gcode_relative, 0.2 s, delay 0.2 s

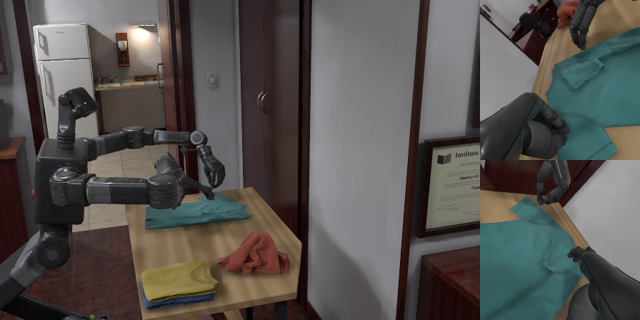R 504 -18 71, 2 -7 -100, 92 38 -1, 96, tips 15 -36 106, 21 129 107, 4 130 108, -12 131 105, -30 124 84. L 638 201 62, 1 0 -100, -44 90 0, 0, tips 14 -44 122, 22 -52 126, 3 -50 125, -12 -51 122, -28 -53 109. Base. Camera 210 -1874 834, 25 92 -30, 96 -27 -3

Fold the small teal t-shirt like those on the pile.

T1 G91 G1 X-23.4 Y9.0 Z4.6 A1.8 B0.2 C6.9 S96.0
T2 G91 G1 X-3.9 Y11.1 Z4.5 A-0.1 B-0.2 C-4.3 S0.0
